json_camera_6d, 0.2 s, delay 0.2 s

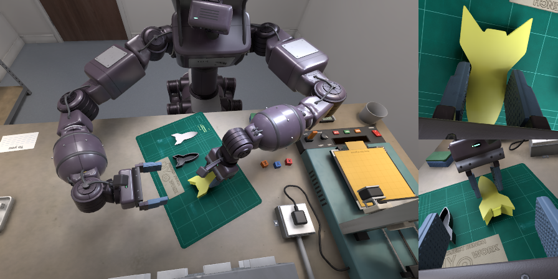R -140 124 568, 93 -9 36, 28 81 -51, 94. L 7 126 671, -42 67 62, -50 -74 46, 40. Camera 682, 4 -54 -84
{"right": {"position": [-0.140, 0.124, 0.568], "rotation": [0.242, -0.572, -0.783, 0.277, 0.815, -0.509], "gripper": 0.094}, "left": {"position": [0.007, 0.126, 0.671], "rotation": [-0.757, 0.116, -0.643, -0.500, -0.736, 0.456], "gripper": 0.040}}

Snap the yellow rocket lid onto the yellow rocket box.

{"right": {"position": [-0.140, 0.124, 0.569], "rotation": [0.242, -0.571, -0.784, 0.278, 0.815, -0.508], "gripper": 0.094}, "left": {"position": [0.007, 0.128, 0.674], "rotation": [-0.757, 0.116, -0.643, -0.500, -0.737, 0.455], "gripper": 0.056}}
